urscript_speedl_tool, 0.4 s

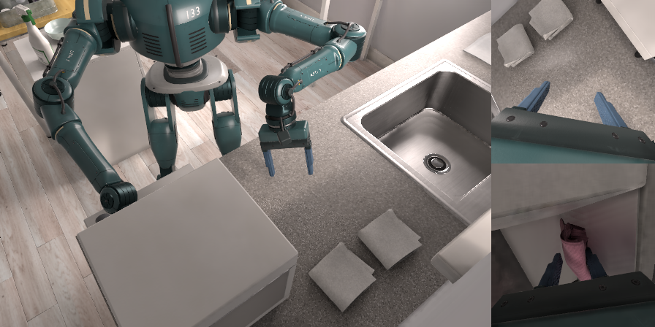R -178 754 271, 52 41 -75, -23 91 34, 42. L 99 725 539, 20 91 -37, -95 27 15, 85. Base. Camera 848, -1 79 61, 100 2 0

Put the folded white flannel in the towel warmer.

speedl(in_tool([0.001, 0.001, -0.008, -0.02, 0.00, 0.01]), a=5) # right
rq_move(157) # right
speedl(in_tool([0.000, 0.000, 0.000, 0.00, 0.00, 0.00]), a=5) # left
rq_move(58) # left
set_base([0.000, 0.000, 0.000])
